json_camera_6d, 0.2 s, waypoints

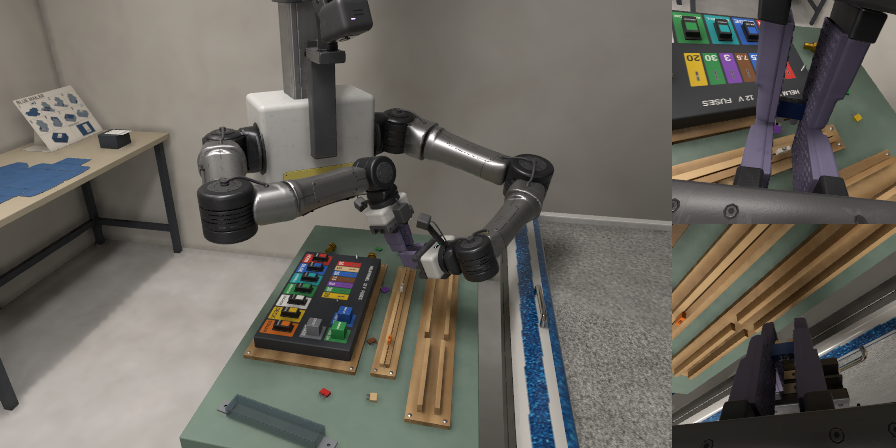R 146 42 1122, 39 86 32, 64 -50 57, 18. L 165 71 1126, -66 2 75, 64 -51 58, 18. Base. Camera 705, -2 -90 -44
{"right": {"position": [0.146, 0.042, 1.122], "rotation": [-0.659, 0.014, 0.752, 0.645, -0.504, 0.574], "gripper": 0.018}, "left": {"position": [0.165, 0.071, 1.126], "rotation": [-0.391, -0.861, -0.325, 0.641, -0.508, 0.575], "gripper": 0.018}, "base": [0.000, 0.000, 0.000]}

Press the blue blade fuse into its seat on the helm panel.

{"right": {"position": [0.146, 0.042, 1.122], "rotation": [-0.659, 0.015, 0.752, 0.644, -0.505, 0.575], "gripper": 0.000}, "left": {"position": [0.165, 0.071, 1.126], "rotation": [-0.391, -0.861, -0.325, 0.641, -0.508, 0.575], "gripper": 0.033}, "base": [0.000, 0.000, 0.000]}
